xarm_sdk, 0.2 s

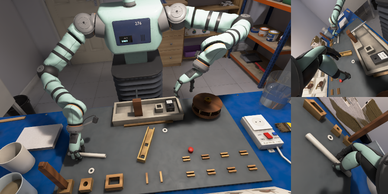R 556 -272 22, 0 -1 -100, 98 -19 1, 12, tips 13 26 105, 18 49 106, 3 50 106. L 425 201 211, 0 0 -100, -33 94 0, 56, tips 13 -5 105, 18 -74 105, 4 -73 105. Base. Camera 936 32 650, -75 0 -66, 7 100 -7
right.set_servo_cartesian([556.0, -271.8, 22.1, 179.7, 0.7, 79.3])
right.set_gripper_position(123)
right.move_thumb(12.8, 25.5, 105.1)
right.move_index(18.0, 49.4, 105.9)
right.move_middle(3.4, 50.2, 105.8)
left.set_servo_cartesian([424.8, 200.6, 210.5, -179.9, -0.1, -160.6])
left.set_gripper_position(595)
left.move_thumb(12.5, -4.7, 104.9)
left.move_index(18.1, -74.0, 104.9)
left.move_middle(3.6, -73.4, 105.5)
base.move(0.0, 0.0, 0.0)

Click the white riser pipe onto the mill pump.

right.set_servo_cartesian([556.2, -272.4, 31.6, 179.7, 0.7, 79.7])
right.set_gripper_position(0)
right.move_thumb(16.4, 57.6, 89.6)
right.move_index(16.9, 29.9, 95.9)
right.move_middle(3.9, 38.7, 100.2)
left.set_servo_cartesian([424.8, 200.4, 210.6, -179.9, -0.1, -160.6])
left.move_thumb(12.4, -4.2, 104.7)
left.move_index(18.2, -73.8, 104.8)
left.move_middle(3.6, -73.2, 105.4)
base.move(0.0, -0.3, 0.0)
